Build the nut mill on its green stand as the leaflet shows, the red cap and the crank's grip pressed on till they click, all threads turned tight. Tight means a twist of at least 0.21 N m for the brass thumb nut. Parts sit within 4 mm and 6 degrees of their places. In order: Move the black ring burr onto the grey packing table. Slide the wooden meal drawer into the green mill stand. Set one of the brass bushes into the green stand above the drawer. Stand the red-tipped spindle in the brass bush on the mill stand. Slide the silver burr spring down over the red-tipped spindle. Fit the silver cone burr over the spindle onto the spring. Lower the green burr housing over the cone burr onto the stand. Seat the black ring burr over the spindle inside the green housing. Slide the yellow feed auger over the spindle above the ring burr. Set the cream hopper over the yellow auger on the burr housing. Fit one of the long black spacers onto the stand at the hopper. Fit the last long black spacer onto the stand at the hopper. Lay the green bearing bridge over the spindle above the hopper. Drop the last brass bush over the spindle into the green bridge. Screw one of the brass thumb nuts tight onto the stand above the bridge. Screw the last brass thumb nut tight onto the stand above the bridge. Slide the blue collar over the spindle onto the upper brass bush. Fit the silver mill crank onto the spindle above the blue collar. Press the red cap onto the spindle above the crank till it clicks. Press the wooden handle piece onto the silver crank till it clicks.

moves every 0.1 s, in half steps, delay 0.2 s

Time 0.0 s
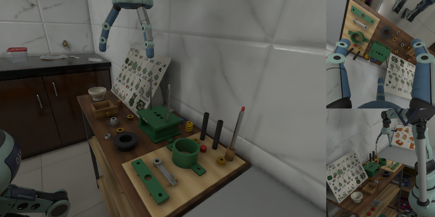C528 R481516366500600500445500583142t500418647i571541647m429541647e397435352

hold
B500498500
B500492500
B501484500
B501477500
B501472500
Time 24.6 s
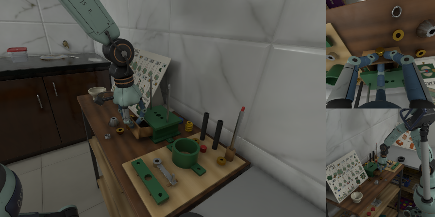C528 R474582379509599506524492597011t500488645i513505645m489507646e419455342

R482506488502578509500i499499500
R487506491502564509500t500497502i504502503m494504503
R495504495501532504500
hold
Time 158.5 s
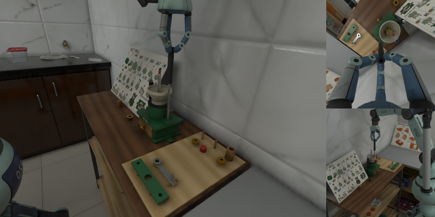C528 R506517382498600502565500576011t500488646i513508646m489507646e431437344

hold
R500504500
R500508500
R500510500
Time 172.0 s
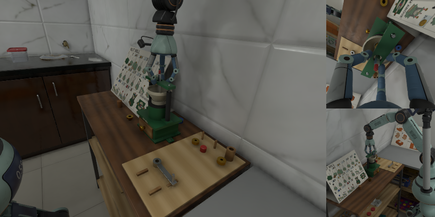C528 R500547396497600496583505556033t500470647i516513644m483514644e437445355

hold
hold
R500504500
R500510502t500508498i498495499m502496499
Rt500503500i499498500m501499500
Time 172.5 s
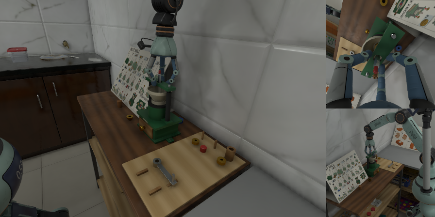C528 R500548396497600496583505556033t500470647i516513644m483514644e438445355

Rt500499500i501500500m499501500
Rt500497500i503502500m497501500
Rt500495499i505502500m495502500
Ri511504501m492502501
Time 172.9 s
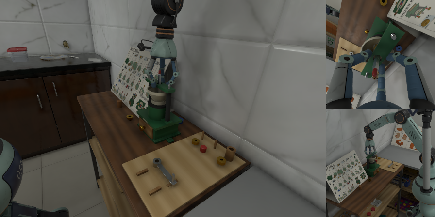C528 R500549396497600496583505556035t500468648i517514645m482515644e438446355

Rt500499499i510502501m492502501
Rt500501500m494501502
Ri504500501m496501501
hold
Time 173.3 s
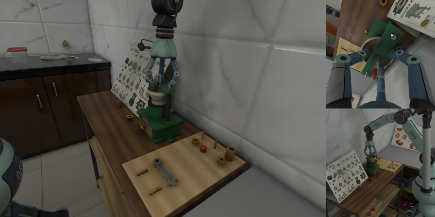C528 R499549396497600496583505556049t500465646i527517646m474516645e438446355

hold
R500482500
R498460502t500504500i497498500m503498500
R487434506500498500500t500504499i496498499m503497499
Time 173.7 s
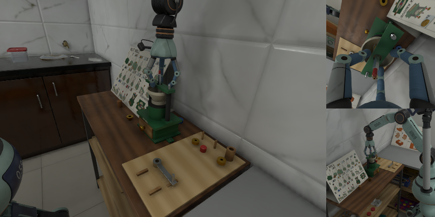C528 R500547396497600496583505556052t500466647i529517646m471517646e438445355

R471416513500494500500t500503500i497498500m502498500
R448420525500488500500t500503499i497498499m503498499
R428438537502484498500t500500501i501500501m499501501
R410468546504480499500t500503499i497498499m503498499
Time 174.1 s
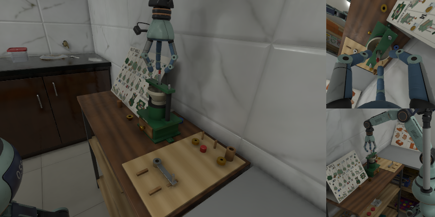C528 R493531399498600496580504560044t500470646i526515646m474515646e430439352

R401494548504478499500t500499500i501501501m499501501
R407524547502478498500i500500501m500500501
R416550543502480498500t500499501i501501501
R444580528502488500500
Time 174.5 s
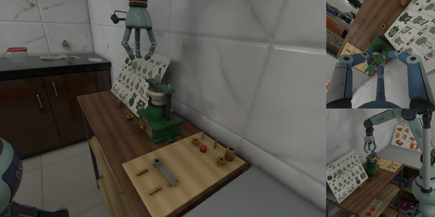C528 R473529409500600499570501572044t500470646i526515647m474515646e419434351

R471602513
R491612506
R498612502
R500614498
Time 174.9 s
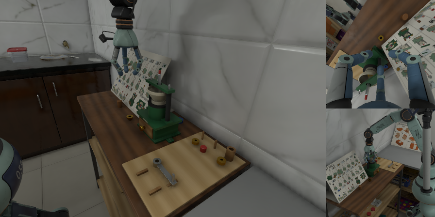C528 R465550414500600499566501575044t500470647i526515647m474515647e422437358

R500614498
R500608500
R500596500
R500570498
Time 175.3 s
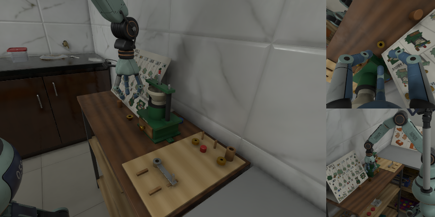C528 R465574414500600499566501575044t500470647i526515647m474515647e430448368

R500544498
R500522500
hold
hold
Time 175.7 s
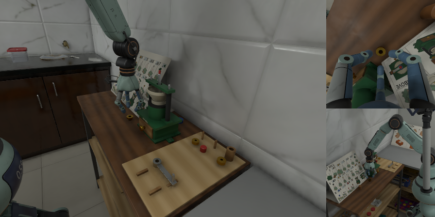C528 R465585413500600499566501575044t500470647i526515647m474515647e434454372

hold
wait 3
R500510498
R500522498
R500530498
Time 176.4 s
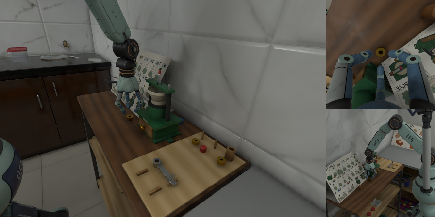C528 R465586413500600500566500575044t500470647i526515647m474515647e434454372

R500534500
R500530500
R500522500t500506500i495497500m505497500
R500510500
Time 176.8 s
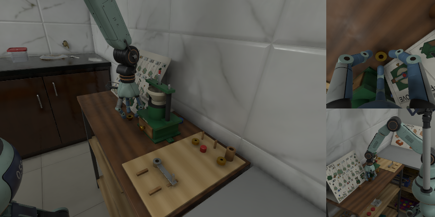C528 R465593413500600499566501575044t500470647i526515647m474515647e436458375

R500504500t500506500i495497500m505497500
Rt500506500i495497500m505497500
Rt500506500i495497500m505497500
Rt500506500i495497500m505497500
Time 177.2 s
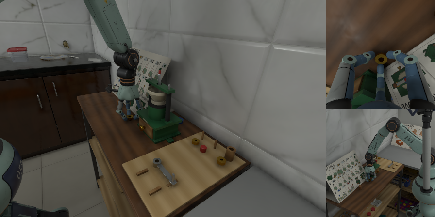C528 R465595413500600499566501575030t500478647i520512647m480512647e437459375

Rt500504498i495497498m504498498
Rt500510495i487492493m513493493
Rt500516492i480488488m520488488
Rt500518491i478487486m522487487
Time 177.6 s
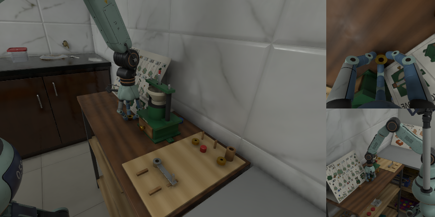C528 R465594413500600499566500575025t500480647i518511647m482511647e437459375

hold
Rm520488488
hold
Rm520487488
